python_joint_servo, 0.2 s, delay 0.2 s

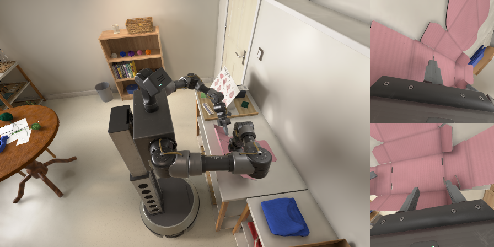R joints 91 18 -102 102 -71 -1 -5, 489 -83 144, 0 13 -99, -1 -99 -13, 66. L joints 68 41 -91 93 -42 3 -26, 543 150 70, 12 -61 -78, 28 -74 61, 0. Torso joints 774. Base. Camera 107 -677 1127, 10 69 -72, 98 -20 -5
right.servo_j([1.581, 0.306, -1.784, 1.781, -1.231, -0.015, -0.094])
right.gripper.move(0.066)
left.servo_j([1.179, 0.713, -1.583, 1.624, -0.736, 0.044, -0.448])
left.gripper.move(0.000)
torso.move(0.774)
base.move(0.000, 0.000, 0.000)

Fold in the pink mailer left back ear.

right.servo_j([1.461, 0.129, -1.976, 1.562, -1.147, -0.108, -0.127])
right.gripper.move(0.088)
left.servo_j([1.184, 0.538, -1.682, 1.101, -0.662, 0.433, -0.928])
torso.move(0.775)
